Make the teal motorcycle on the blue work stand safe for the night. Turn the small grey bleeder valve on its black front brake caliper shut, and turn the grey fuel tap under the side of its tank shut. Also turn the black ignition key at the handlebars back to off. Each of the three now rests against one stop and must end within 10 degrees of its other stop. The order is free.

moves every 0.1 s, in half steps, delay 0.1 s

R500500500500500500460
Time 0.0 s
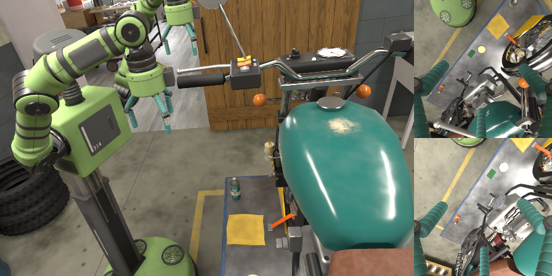C534 R454584400500600500545500589102e390554398 L470566481500600500545500589102e430544526

R503510490502504498460
R512526477505510493460e493510465
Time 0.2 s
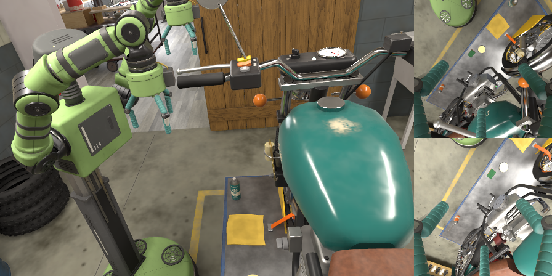C534 R454584400500600500545500589093e390554398 L470566481500600500545500589102e430544526

R522546459508516487460e486518443
R531560444513522484483e482526431
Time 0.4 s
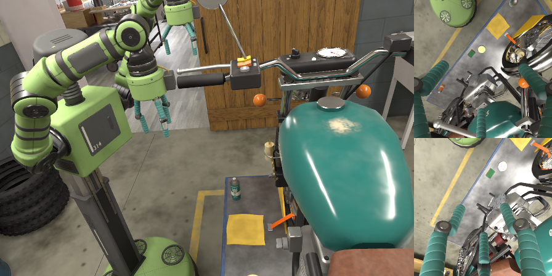C534 R455587398502600502548497588055e389554396 L470566481500600500545500589102e430544526

R536570435515528480500e480534422
R542574434516532476500e476538421
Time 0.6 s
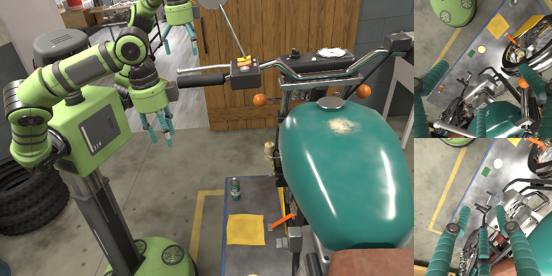C534 R458592393508600505554492584042e388557390 L470566481500600500545500589102e430544526

R544574440516532472500e473538427
R545570446516532472500
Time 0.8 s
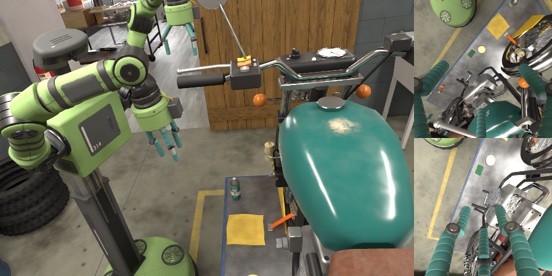C534 R462599387516598509561483577042e386560383 L470566481500600500545500589102e430544526

R543566454518532472500
R543562458518532472500e475544441
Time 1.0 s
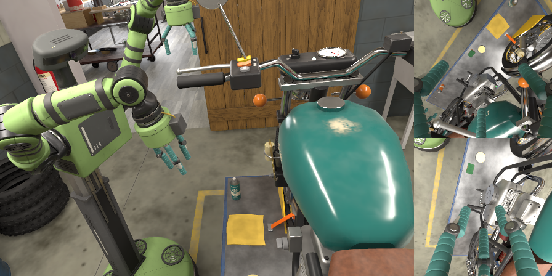C534 R466605382525596512566474570042e384563378 L470566481500600500545500589102e430545526

R542558462519532470500e474544443
R542554466519530470500
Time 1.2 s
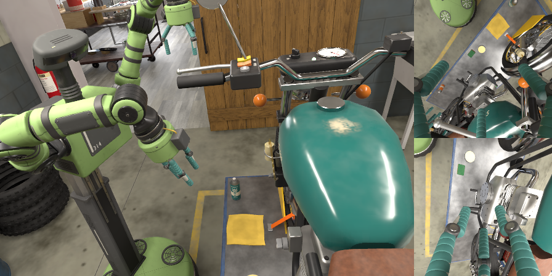C534 R470611378534593514570465562042e382567373 L470566481500600500545500589102e430545525

R541550470521530471500
R540548476521530471500
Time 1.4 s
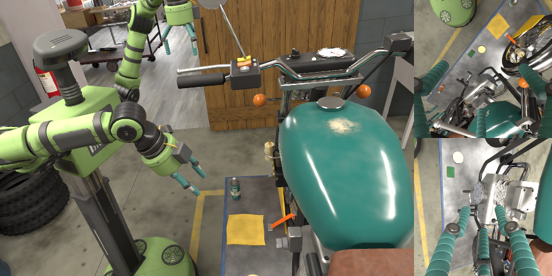C534 R473616375544589516572455553042e379571368 L470566481500600500545500589102e430544526

R540546480521530471500
R539546482521528469500
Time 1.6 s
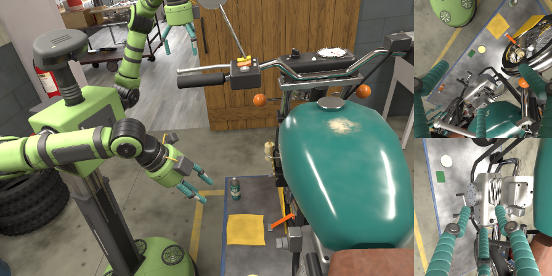C534 R477620373553583517572446543042e377574365 L470566481500600500545500589102e430544526

R539542482521528469500e483524479
R537542483521528469500e488520484
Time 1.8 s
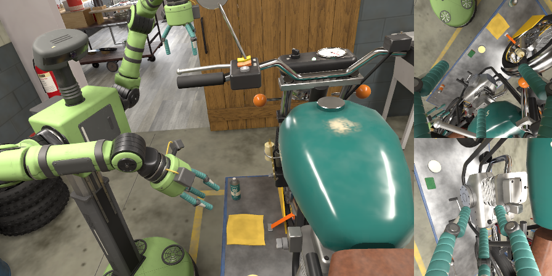C534 R480624372562577517570437533042e376577362 L470566481500600500545500589102e430544526

R537538485521528471500e494518487
R534538487523526471500e498522488
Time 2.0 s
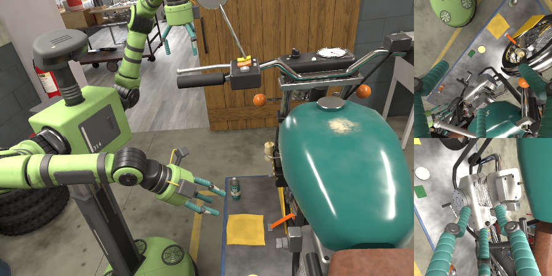C534 R484628370570570516566429522042e375579361 L470566481500600500545500589102e430545525

R534536487523526469500
R532536487525526469500
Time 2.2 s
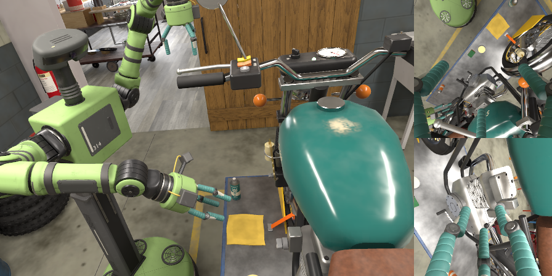C534 R487631369577562515561422512042e374581360 L470566481500600500545500589102e430544526

R532534489525524469500
R532534489525524469500
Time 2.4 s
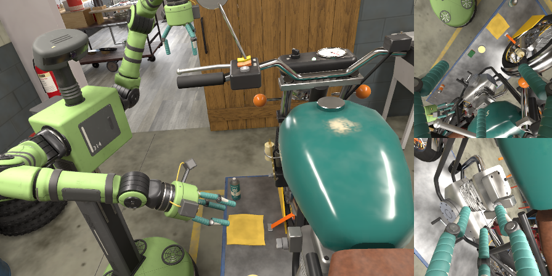C534 R490634368583554513554416501042e375582359 L470566481500600500545500589102e430544526

R532534489525524469500
R530534486525524469500e535522507
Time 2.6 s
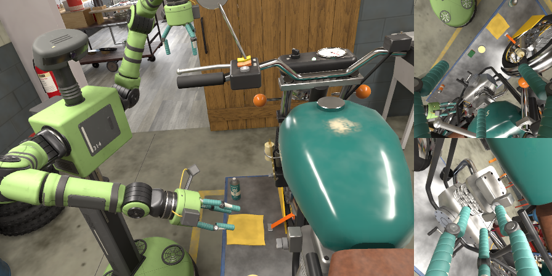C534 R493637367589545510546412491042e377584359 L470566481500600500545500589102e430544526

R528532486527524470500e527550494
R525534482525524469500e515574482
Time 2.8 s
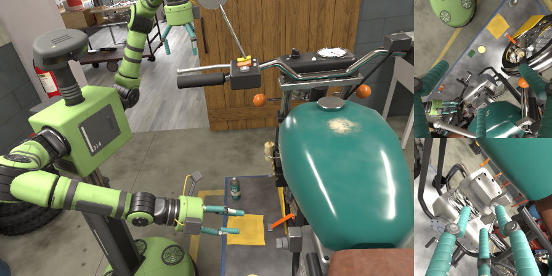C534 R495640366593536507537409481042e380585361 L470566481500600500545500589102e430544526

R523536479527522470500e511590479
R522536477527522470500e501604478
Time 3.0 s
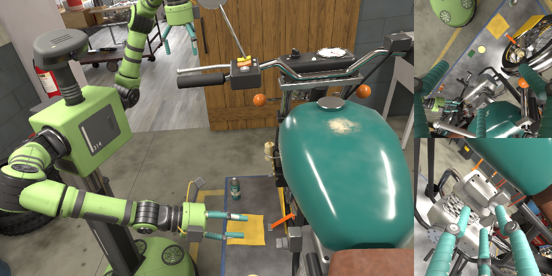C534 R498643364596527503527408471042e382590359 L470566481500600500545500589102e430544526

R519534479527520470500e500606484
R515532478525518471500e503600490
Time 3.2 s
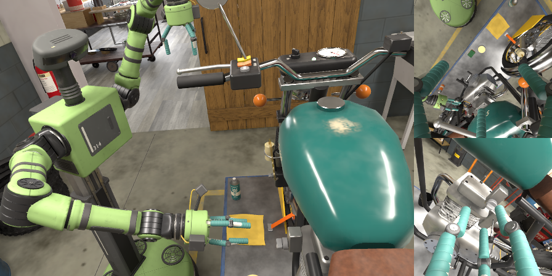C534 R500646363598518498516409462042e383599357 L470566481500600500545500589102e430544526

R511526479520516477500e504578499
R509520483515512482500e506558503
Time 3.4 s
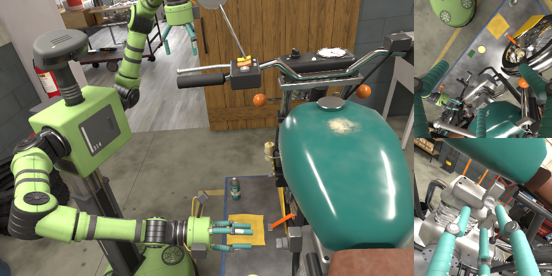C534 R501649360599510494506411455042e383608356 L470566481500600500545500589102e430545525

R506514489510508487500e505534505
hold
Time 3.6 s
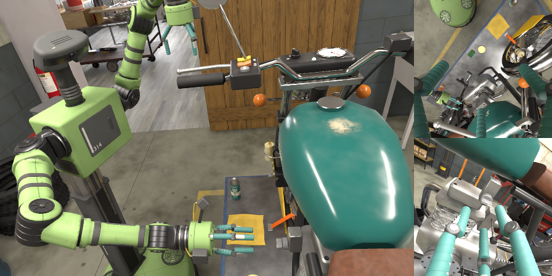C534 R502651359599505490500413451042e383614357 L470566481500600500545500589102e430545525

hold
hold
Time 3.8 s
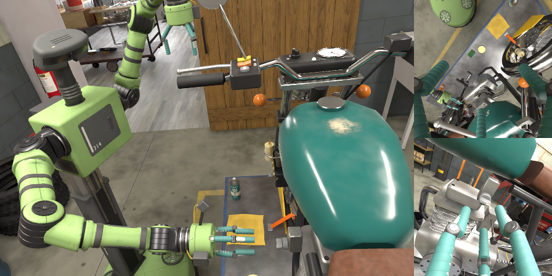C534 R502652358599503490498414450042e384616357 L470566481500600500545500589102e430544525

hold
R504500501500500500490
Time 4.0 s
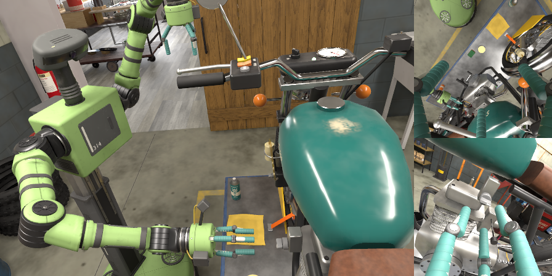C534 R502652358599503490497414450042e384616357 L470566481500600500545500589102e430544526

R525500498
R547502495
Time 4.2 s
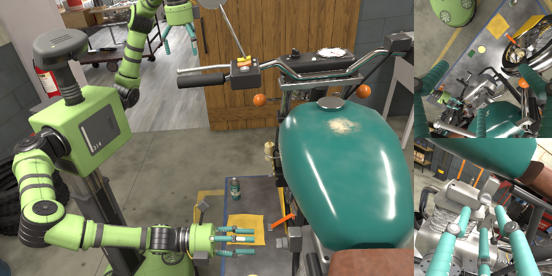C534 R502652358599503490497414450035e384616357 L470566481500600500545500589102e430544526

R565502496
R567504496
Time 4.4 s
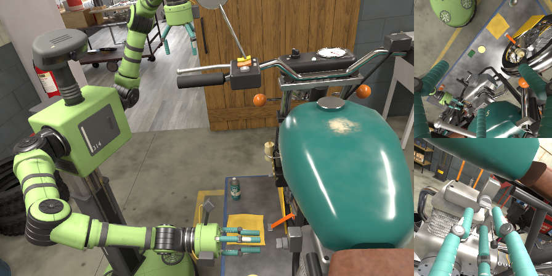C534 R507652358599503490497414450032e387617359 L470566481500600500545500589102e430544526

R555502496
R537502496
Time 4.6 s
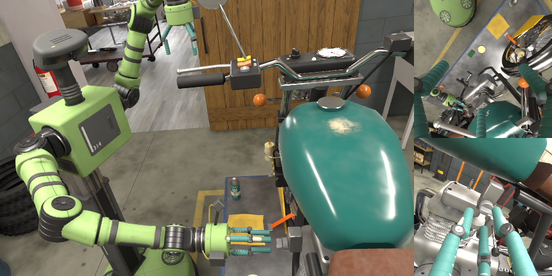C534 R513652358599503490498414450032e392619362 L470566481500600500545500589102e430544526

R521500497
R510500498500500500468
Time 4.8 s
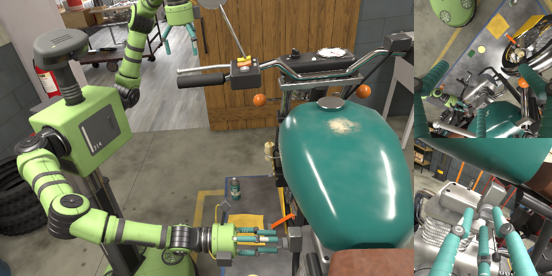C534 R516652357599503490498414450032e395621365 L470566481500600500545500589102e430544526

R504500501496500501500
R502502500490500502500
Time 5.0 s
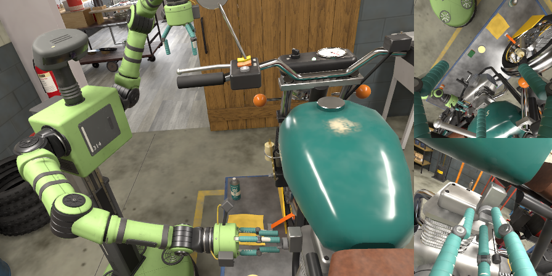C534 R517652357599503490498414450022e396621366 L470566481500600500545500589102e430544526

R500502500467498503500
R500502500445498506500
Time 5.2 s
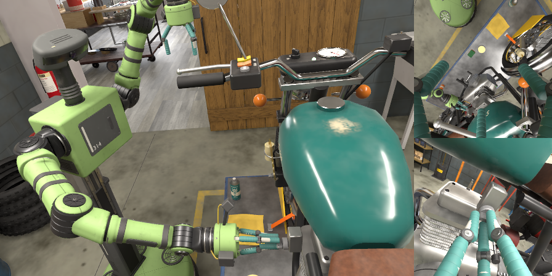C534 R517652357599503490498412453012e396621366 L470566481500600500545500589102e430544526

R500504498426498507500
R500504498418496508500
